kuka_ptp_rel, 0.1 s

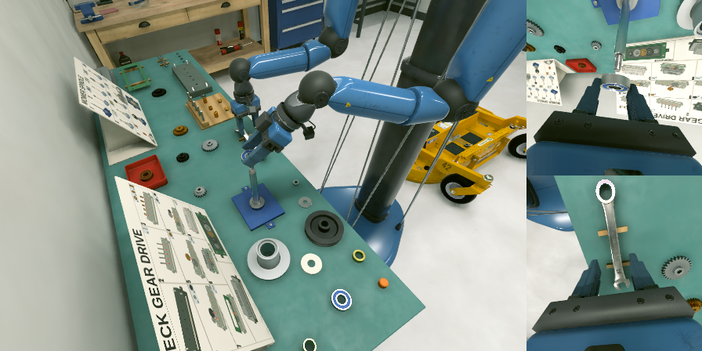R joints 10 -1 94 0 -92 79, 421 -279 77, 0 0 -100, 100 1 0, 50. L joints -24 1 107 0 -63 0, 547 2 232, 64 -30 -71, 42 91 0, 46. Torso joints 845. Base. Camera 720 439 673, -28 -60 -75, -87 49 -7

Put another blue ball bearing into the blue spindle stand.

L: PTP_REL {A1 0.02, A2 -0.12, A3 -0.73, A4 0.02, A5 0.85, A6 -0.03}
L: GRIP(35.9)
